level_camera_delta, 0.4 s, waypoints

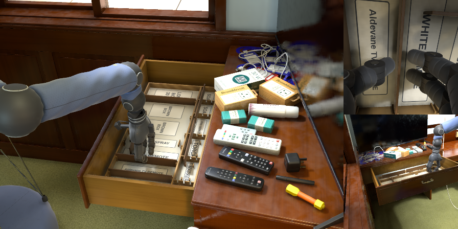R -166 1085 1197, 4 99 11, 22 -12 97, 15, tips 0 -19 176, 15 18 178, -15 19 178. Base. Camera 1823, -4 61 79, 100 7 0

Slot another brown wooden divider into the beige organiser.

R497476515500480501507t500496500i500504501m500503500
